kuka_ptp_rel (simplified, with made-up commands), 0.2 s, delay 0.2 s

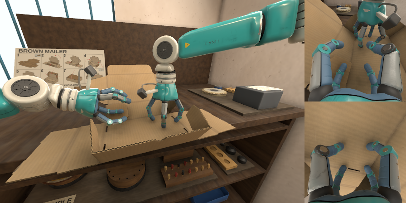R joints 87 31 -82 81 -92 79 -99, 502 -77 15, 1 0 -100, 97 -22 1, 66, tips 0 -40 123, 40 0 123, 0 40 123, -40 0 123. L joints 40 45 -45 103 -84 29 -86, 502 60 64, 32 -90 -31, -59 -44 68, 64, tips 0 40 123, 40 0 124, 0 -38 123, -39 0 123. Torso joints 333. Base. Head -5 21. Camera 169 -8 203, 93 -7 -35, -8 -100 0

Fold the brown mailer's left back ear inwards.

L: GRIP(66.0)
L: SET_middle({middle_x 0.0, middle_y -1.1, middle_z -0.1})
